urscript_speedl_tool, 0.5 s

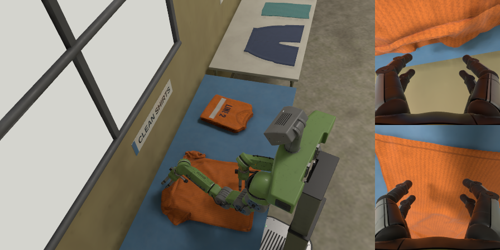R 116 1791 1016, -2 100 4, -14 4 -99, 101, tips 18 -58 147, 18 58 147, -18 58 147, -18 -59 147. L -357 1783 1069, -50 84 21, -54 -10 -84, 100, tips 19 58 147, 18 -58 147, -18 -58 147, -18 58 147. Base. Camera 2710, -10 76 64, 99 13 0

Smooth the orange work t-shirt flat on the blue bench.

speedl(in_tool([0.072, 0.114, 0.037, -0.05, 0.04, 0.32]), a=5) # right
rq_move(1) # right
set_thumb([0.000, -0.031, -0.002]) # right
set_index([0.000, 0.028, -0.002]) # right
set_middle([0.000, 0.028, -0.002]) # right
set_ring([0.000, -0.027, -0.002]) # right
speedl(in_tool([-0.010, -0.048, 0.046, -0.11, -0.09, -0.48]), a=5) # left
rq_move(0) # left
set_thumb([0.000, 0.028, 0.000]) # left
set_index([0.000, -0.027, 0.000]) # left
set_middle([0.000, -0.027, 0.000]) # left
set_ring([0.000, 0.028, 0.000]) # left
set_base([0.000, 0.000, 0.000])
